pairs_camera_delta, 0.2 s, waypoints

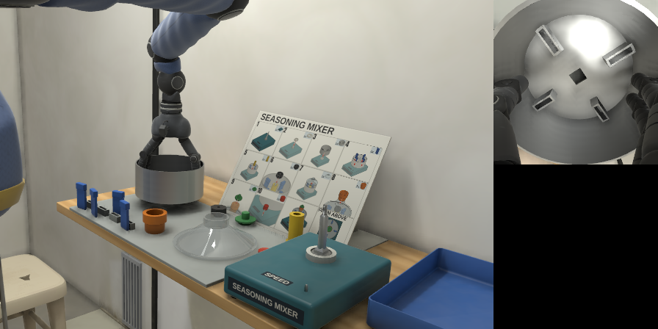R -216 27 1552, -4 97 25, -97 -10 21, 139, tips 0 -77 179, 15 84 179, -15 85 178. Base. Camera 523, 5 -97 -25

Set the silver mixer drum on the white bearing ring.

position x=+22 y=-23 z=-31 rotation rx=+0.1 ry=-1.3 rz=-0.1 grip=+13 thumb thumb_x=+0 thumb_y=-25 thumb_z=-10 index index_x=+0 index_y=+26 index_z=-12 middle middle_x=+0 middle_y=+22 middle_z=-10 | base forward=+0 left=+0 turn_left=+0.0
